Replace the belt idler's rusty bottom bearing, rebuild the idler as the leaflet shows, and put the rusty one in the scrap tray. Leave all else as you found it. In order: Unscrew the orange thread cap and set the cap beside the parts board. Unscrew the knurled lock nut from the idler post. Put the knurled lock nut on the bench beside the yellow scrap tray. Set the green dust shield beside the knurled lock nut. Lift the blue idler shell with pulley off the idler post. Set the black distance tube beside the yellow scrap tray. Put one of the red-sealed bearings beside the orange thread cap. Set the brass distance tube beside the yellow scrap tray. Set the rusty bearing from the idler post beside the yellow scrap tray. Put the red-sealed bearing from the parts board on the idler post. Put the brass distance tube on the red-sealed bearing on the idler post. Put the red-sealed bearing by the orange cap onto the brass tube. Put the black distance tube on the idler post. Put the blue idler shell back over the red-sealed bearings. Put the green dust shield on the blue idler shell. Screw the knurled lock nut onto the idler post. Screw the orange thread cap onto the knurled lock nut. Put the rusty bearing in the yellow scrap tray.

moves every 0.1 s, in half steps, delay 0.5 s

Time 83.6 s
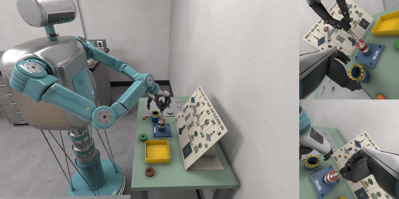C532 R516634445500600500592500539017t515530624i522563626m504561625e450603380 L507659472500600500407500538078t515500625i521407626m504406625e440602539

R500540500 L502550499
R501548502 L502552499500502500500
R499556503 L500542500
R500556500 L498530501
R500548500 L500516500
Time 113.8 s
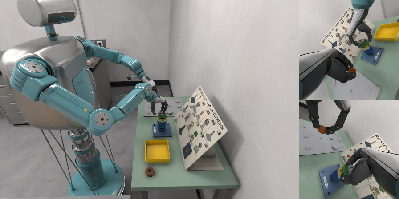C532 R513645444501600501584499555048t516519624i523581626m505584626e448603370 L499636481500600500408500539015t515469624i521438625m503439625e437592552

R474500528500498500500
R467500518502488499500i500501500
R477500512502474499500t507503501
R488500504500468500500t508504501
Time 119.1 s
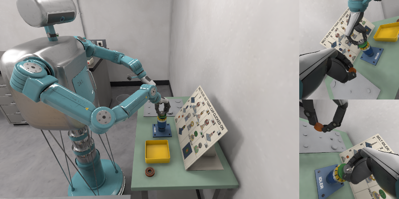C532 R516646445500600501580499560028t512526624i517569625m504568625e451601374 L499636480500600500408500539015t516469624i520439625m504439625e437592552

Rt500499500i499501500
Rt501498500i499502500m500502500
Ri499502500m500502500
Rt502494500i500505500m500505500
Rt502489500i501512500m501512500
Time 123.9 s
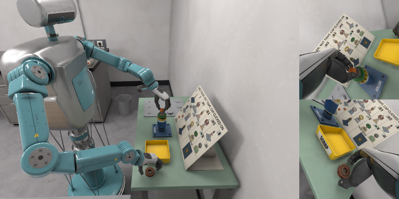C532 R497678371500600500592500539064t515507624i521586625m504586625e416603330 L516639445500600500408500539015t515469624i520439625m504439625e454594516

hold
L498508501
L498500501
L498498501
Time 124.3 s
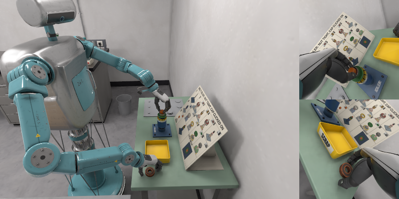C532 R496679370500600500592500539064t515507624i521586625m504586625e416603330 L516641444501600500408501539015t514470624i520439625m504440624e454595516

Lt503475491i498515494
hold
hold
Rt500506500i500494500m500495500 L498502501t502487497i500508498m500504499
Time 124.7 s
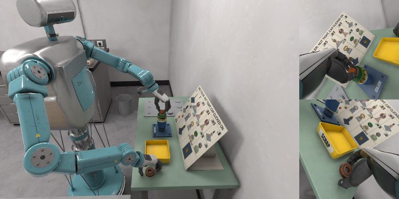C532 R496679371500600500592500539064t515507624i521586625m504586625e416603330 L516641445501600500408501539015t514470624i522440625m504440624e454595516

Rt500512500i500489500m500489500 L498504501t500501500i501500500m500501500
Rt500512500i500488500m500488500 L498502501i500499500m500499500
Rt500511500i500489500m500488500 L500500500t500502500m500498500
Rt500503500i500499500m500496500 L500498500t500502500i500499500
Ri500498500m500501500 L500492500t500503500i500498500m500497500
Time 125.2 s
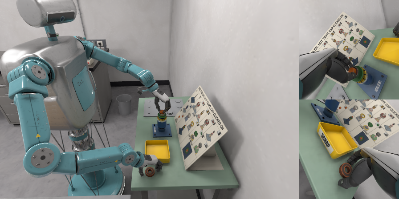C532 R497679370500600500592500539059t515510624i521583625m504584625e416603330 L516641445501600500408500539016t515470624i522439625m504439625e454595516

Rt501509498i500494499m500499499 L497474504t500507500i500491500m500490500
R500498500t501516497i500489498m500496499 L496460509i499490500
R500484500t501517497i500488498m500495499 L491460525t501504500i499493500m500494500
R500466500t501518496i499486497m500492498 L483468545
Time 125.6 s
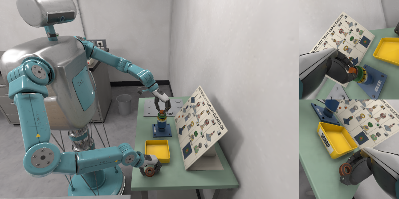C532 R497679370500600500592500539042t515517625i521575626m504574625e416603330 L516641445500600500408500539020t514472624i522437625m504437625e454595516

R501440502t501518496e501470477 L474482571
R502422508 L468496588
R507422521 L467500595e462494591
R514434538 L465502596e457490589
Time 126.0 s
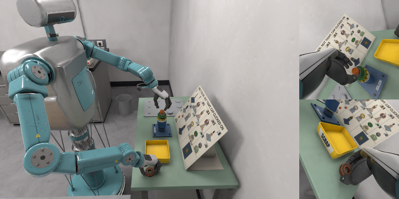C532 R497677370500600500592500539041t515519624i522574625m504574625e415603330 L515634448501600500408500539036t515479624i521427625m504428625e454593519

R520458559 L464502594e451488586
R526480579 L467502590
R529498589 L473502573
R529508589 L480502552
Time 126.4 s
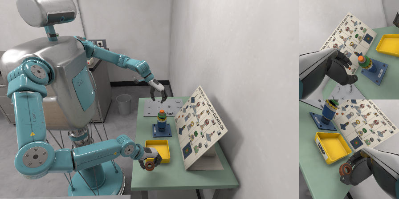C532 R497664372500600499592500539040t515518624i521574625m504574625e416597325 L509632464501600500408501539036t515479624i521427625m504428625e448592536

R523510572 L489500526
R515506549 L498500508
R509504525
hold
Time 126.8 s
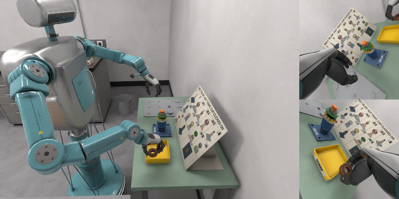C532 R502659388500600500592500539040t515519624i521574625m504574625e424602333 L502632483501600500408501539036t515479624i521427625m504428625e438590553

R501500502
hold
hold
hold
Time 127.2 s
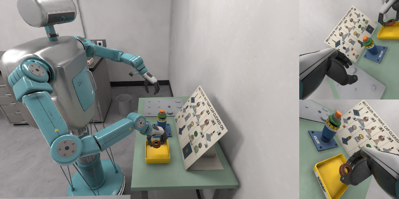C532 R506660399500600499592501539040t515519624i521574625m504574625e429606342 L501633486500600500408500539036t515479624i521427625m504428625e436589555

hold
R502524499
R504552498
R504568500
R503570501
R500556500
R497538499
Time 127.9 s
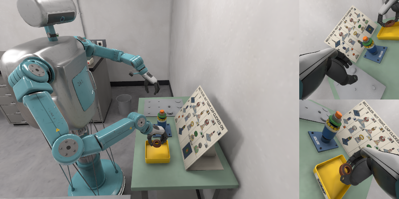C532 R507661399500600500592500539040t515519624i521574625m504574625e429606343 L501633486500600500408500539036t515479624i521427625m504428625e436589555

R500518500
R500506500
hold
hold
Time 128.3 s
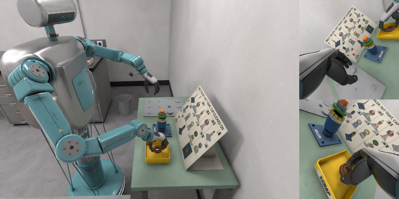C532 R507676399499600500592501539040t515519624i521574625m504574625e429611347 L501633486500600500408500539036t515479624i521427625m504428625e436589555

R500502500t501510499i500493499m500497499
Rt500501500i500499500m500499500
R500500500t500499500i500501500m500501500
R500498500t500499500i500502500m500502500
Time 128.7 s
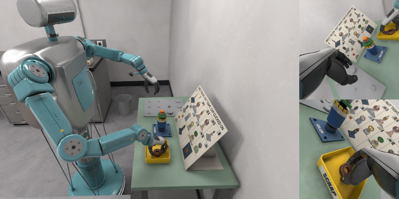C532 R507678399500600500592500539040t515518624i521574625m504573625e428612348 L501633486500600500408500539036t515479624i521427625m504428625e436589555

R500496500t500498500i500502500m500503500
R500490500t500498500i500503500m500503500
R500472500t500492500i500508500m500508500
R500452500t500494500
R498428496e507472471
R491410491m500502500
R480406484
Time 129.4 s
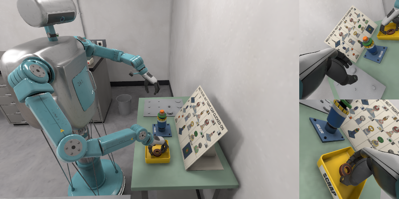C532 R507677399500600500592500539047t515515624i521577625m504577625e428611348 L501633486500600500408500539036t515479624i521427625m504428625e436589555

R470408473
R460416463
R455426458
R460446463
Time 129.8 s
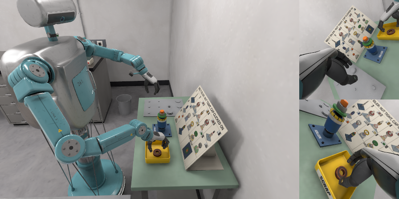C532 R507666398500600499592500539059t515510624i521584625m504583625e429606342 L501632486500600500408500539036t515479624i521427625m504428625e436589555

R470464473
R483482486
R494494494
hold
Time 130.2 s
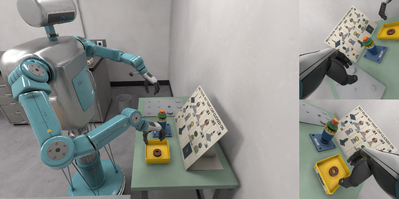C532 R500647392500600499592500539060t515509624i521584625m504584625e424598331 L501633486500600500408500539036t515479624i521427625m504428625e436589555

hold
hold
hold
hold
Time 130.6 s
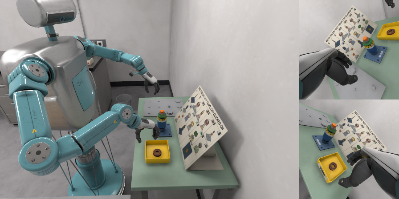C532 R494640388500600500592500539060t515509624i521584625m504584625e421594326 L501633486500600500408500539036t515479624i521427625m504428625e436589555

hold
hold
hold
hold
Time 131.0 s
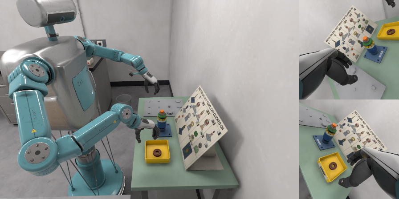C532 R494640387500600500592500539060t515509624i521584625m504584625e421594326 L501633486500600500408500539036t515479624i521427625m504428625e436589555

hold
hold
hold
hold
